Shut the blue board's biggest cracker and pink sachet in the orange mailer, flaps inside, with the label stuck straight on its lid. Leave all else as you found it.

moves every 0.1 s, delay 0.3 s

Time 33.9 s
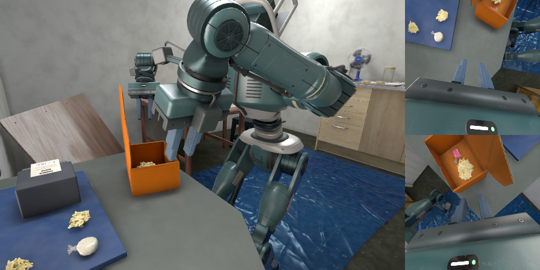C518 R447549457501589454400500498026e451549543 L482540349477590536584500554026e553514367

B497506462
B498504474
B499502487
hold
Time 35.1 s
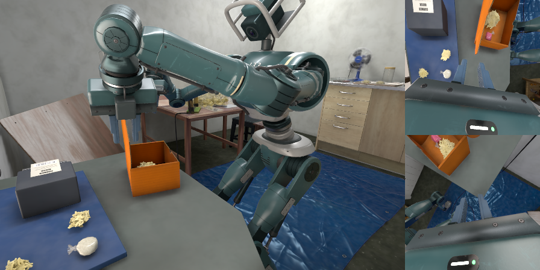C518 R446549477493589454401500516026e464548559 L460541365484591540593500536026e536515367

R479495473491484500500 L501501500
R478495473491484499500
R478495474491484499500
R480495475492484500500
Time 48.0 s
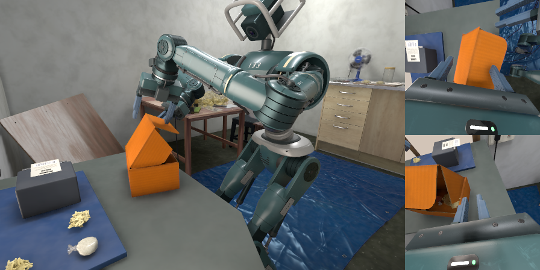C518 R454556449437560451437496577020e457494539 L461543419465591523590526535085e538520366

R477501488506483496500 L503505501500501500500
R479501487505482499500e502492496 L504507501
R480502486504482501500e501493491 L505508502
R480503485504482502500 L506508502
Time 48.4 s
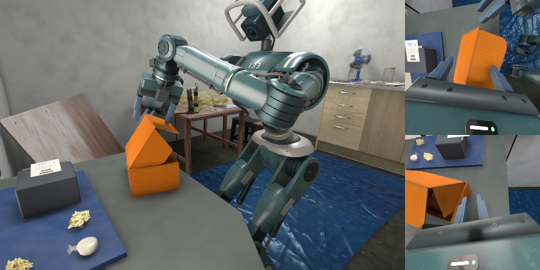C518 R443556444456571445420497560011e459491545 L462544419465591523590526535085e539521366

R481504485504481503500 L506508502500501500500
R482504485504481503500 L506508502
R486505483503482502500 L505509502
R491508480503481501500 L504510501
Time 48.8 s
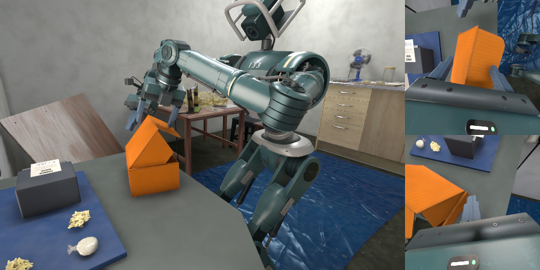C518 R435557438471575440407493536000e459490540 L464547420465591524590526534085e541522365

R497511477503481500500 L503510501
R502512474503481498500 L502509501
R505513472503481497500 L501506500
R506513472503481497500 L501505500
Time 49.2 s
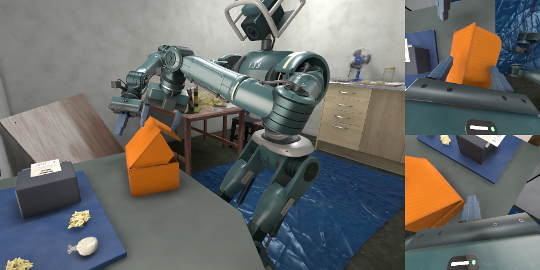C518 R429560430486577438401490509000e456501534 L466551421466591524591526534085e543524364

R506512473503482497500
R505511476502484498500
R503509482501488498500
R502506488501492499500
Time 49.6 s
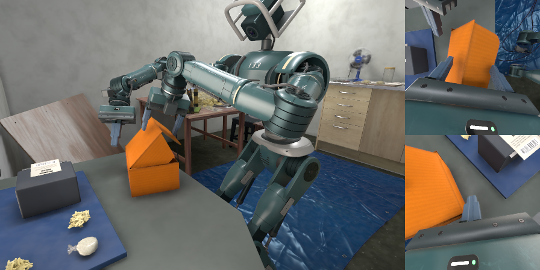C518 R432565418507580441402495481000e456513518 L466554421466591524591526534085e543525364

hold
R500500498500499500500
hold
hold
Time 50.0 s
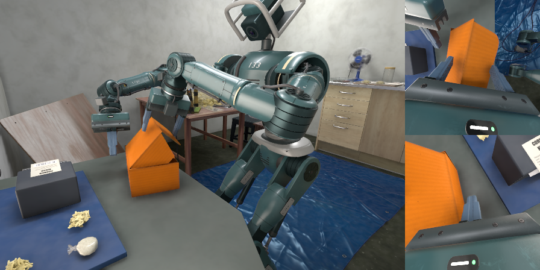C518 R433568411519581445406498465000e460518507 L467554421466591524591525534085e543525364

R502501500
R504501500500499500500
R508502499501497500500
R511502497501495500500 L500500500500500500495
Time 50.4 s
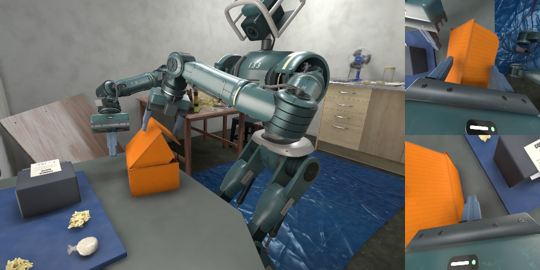C518 R433568411519581445406498465000e460518507 L467554421466591524591525534085e543525364

R513503497501495499500 L499501499
R513502498501496499500 L498501499
R510502498501497500500 L496502499
R506501499500498500500 L495502498500500501474
